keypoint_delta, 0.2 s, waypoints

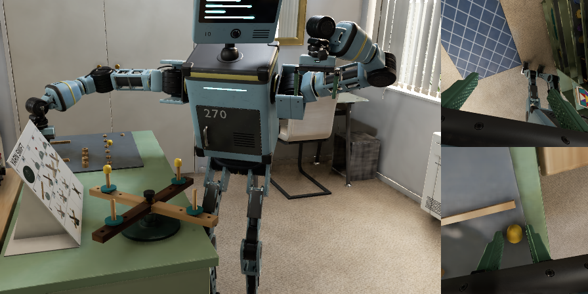R -736 614 1721, 0 100 0, -96 0 -27, 36. L 310 275 1399, -1 100 0, -96 -1 29, 110. Base. Camera 643, 0 31 95, 100 -1 0

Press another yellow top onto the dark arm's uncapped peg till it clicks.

R500506500477500493523500507 L500500500 B500500500
